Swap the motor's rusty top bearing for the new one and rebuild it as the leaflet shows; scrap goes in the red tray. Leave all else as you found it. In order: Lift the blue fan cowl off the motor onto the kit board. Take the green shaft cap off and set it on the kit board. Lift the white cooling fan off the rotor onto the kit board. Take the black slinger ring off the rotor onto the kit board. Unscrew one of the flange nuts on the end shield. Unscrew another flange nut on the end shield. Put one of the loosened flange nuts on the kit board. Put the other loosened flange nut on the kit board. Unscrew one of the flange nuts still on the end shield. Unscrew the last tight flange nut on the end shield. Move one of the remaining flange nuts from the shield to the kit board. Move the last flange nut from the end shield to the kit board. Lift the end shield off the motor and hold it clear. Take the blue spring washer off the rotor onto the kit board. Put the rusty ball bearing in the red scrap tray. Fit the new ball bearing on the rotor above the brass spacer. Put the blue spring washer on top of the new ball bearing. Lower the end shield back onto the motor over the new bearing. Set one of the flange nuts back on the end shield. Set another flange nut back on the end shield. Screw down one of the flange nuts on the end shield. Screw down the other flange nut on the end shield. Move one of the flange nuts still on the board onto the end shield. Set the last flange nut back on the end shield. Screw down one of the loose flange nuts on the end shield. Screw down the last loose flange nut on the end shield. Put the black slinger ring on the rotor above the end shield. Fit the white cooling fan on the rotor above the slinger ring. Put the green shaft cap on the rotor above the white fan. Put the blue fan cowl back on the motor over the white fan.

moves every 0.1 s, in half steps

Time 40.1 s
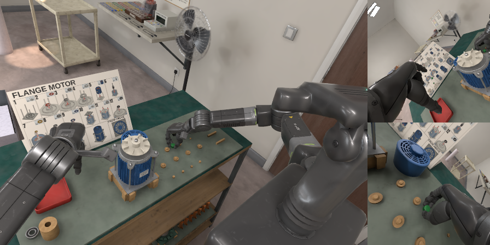C538 R521695450500600500418500557012t516530624i524556626m506558625r490543556l478542551e614618426 L450630368494594534517534408072t515512623i515395624m506456574r490460566l479461560e438605254

hold
R500498498
hold
hold
Rt500508498i499496499m500497499
R500496498t500503500i500499500m500499500
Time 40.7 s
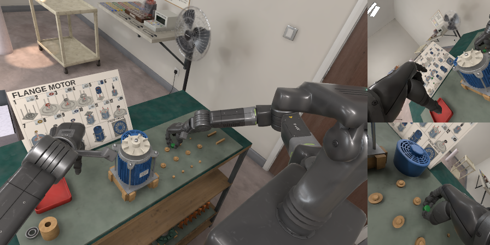C538 R521695450500600500418500557012t515530624i525556626m506558626r490543556l478542551e614618426 L450630368494594534517534408072t515512623i515395624m506456574r490460566l479461560e438605254

Rt500499500i500501500m500501500
R500492498t500499500i500501500m500501500
R497474492t500498500i500502500m500502500e500484502
R491452483t500498500i500503500m500502500e502476502
R477430462t500495499i500507499m500507499r500499501l500499501e494470504
